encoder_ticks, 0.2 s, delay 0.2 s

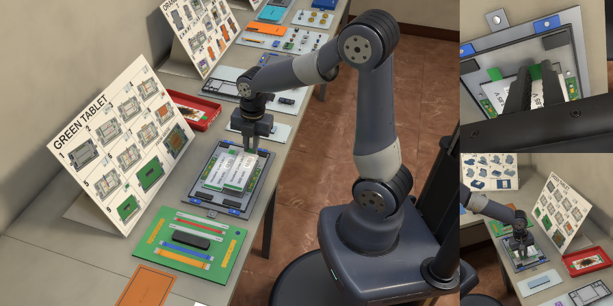R joints 48 23 100 0 57 73, 315 -282 830, 0 0 -100, -86 51 0, 15. Torso joints 359. Camera 540 625 1673, -13 -72 -68, -98 18 0
2592,2311,3183,2046,2699,2874,15,359

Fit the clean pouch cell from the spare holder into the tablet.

2602,2310,3203,2068,2659,2858,0,359
